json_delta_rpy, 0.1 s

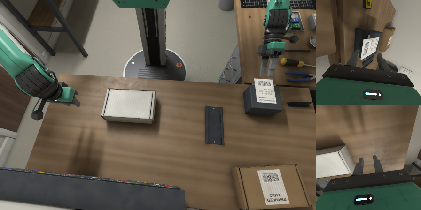R 614 -225 123, -9 0 -100, 0 -100 0, 30. L 410 562 107, 82 0 -58, 58 -1 82, 56. Base. Camera 857 179 752, -38 -9 -92, -10 99 -5

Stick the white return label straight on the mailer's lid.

{"left": {"position": {"x": 4.0, "y": -0.2, "z": -3.3}}}
